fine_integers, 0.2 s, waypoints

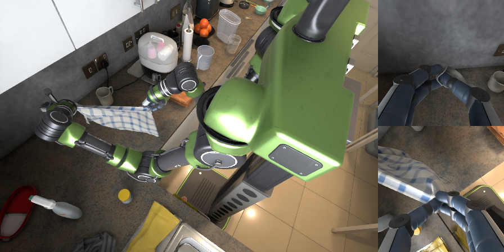R 413 98 1259, 37 -1 -93, -52 -83 -20, 0, tips 0 -7 144, 12 0 145, -12 4 147. L 735 331 1263, 88 0 -47, -8 -98 -15, 0, tips 0 4 144, 12 -6 147, -12 -3 146. Base. Camera 62 467 1903, 23 -49 -84, -84 -53 9
41335,9786,125920,-28563,8770,-5498,0,0,-693,14429,1151,50,14507,-1152,389,14670,73471,33110,126333,-26101,2313,-15680,0,0,389,14443,1151,-606,14719,-1152,-334,14562,0,0,0

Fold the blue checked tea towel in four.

41274,9762,125895,-28586,8770,-5484,10,0,1982,12749,1151,-1800,13374,-1152,-1980,13304,73554,33119,126301,-26098,2308,-15674,0,0,-2354,12632,1151,1806,13399,-1151,1693,13395,-201,-1,4
